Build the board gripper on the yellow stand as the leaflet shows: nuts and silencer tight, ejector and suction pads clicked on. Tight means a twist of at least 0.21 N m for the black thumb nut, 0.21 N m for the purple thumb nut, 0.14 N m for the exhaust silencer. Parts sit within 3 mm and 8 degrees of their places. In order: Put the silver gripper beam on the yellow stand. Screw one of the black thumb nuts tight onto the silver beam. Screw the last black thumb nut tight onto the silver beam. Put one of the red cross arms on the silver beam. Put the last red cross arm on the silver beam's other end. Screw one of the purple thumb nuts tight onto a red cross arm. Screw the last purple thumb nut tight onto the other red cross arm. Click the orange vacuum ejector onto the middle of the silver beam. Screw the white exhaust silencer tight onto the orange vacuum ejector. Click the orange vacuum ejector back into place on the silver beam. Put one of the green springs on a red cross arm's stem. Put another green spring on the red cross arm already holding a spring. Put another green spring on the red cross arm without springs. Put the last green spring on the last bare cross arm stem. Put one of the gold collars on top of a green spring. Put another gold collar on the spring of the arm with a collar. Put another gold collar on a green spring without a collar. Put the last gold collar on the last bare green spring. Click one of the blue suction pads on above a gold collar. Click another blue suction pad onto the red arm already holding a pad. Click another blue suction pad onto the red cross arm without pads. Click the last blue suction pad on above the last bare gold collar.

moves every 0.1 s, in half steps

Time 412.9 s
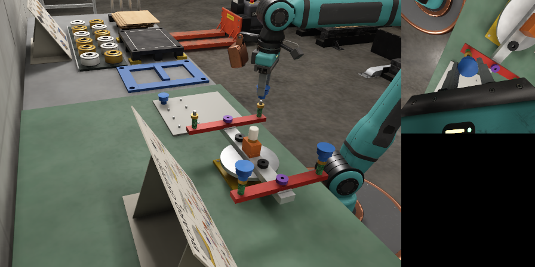C533 R552616487500600500459500409038

hold
hold
hold
R502498499500500500490
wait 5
R501498502
hold
hold
R501502502
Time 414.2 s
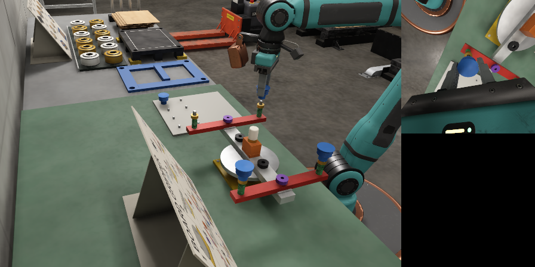C533 R552616487500600500459500409039

R502508504
R502516504
R501520502
R501518502
